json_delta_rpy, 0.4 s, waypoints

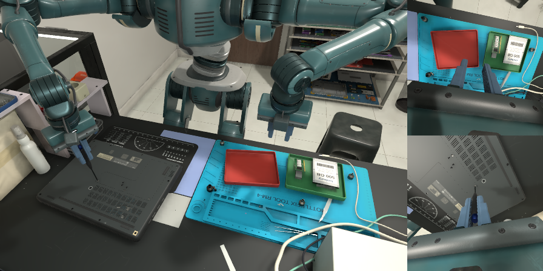R 497 -150 131, -2 1 -100, 91 -42 -2, 10. L 299 325 178, -27 1 -96, 2 100 0, 31. Base. Camera 824 327 625, -69 -28 -67, -35 94 -3

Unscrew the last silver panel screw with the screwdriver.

{"right": {"position": {"x": 0.1, "y": 0.2, "z": 0.1}, "rotation": {"roll": -0.9, "pitch": -0.2, "yaw": -55.5}, "grip": 0.00}, "left": {"position": {"x": -0.2, "y": 0.3, "z": 0.1}}, "base": {"forward": -0.2, "left": 0.0, "turn_left": 0.0}}
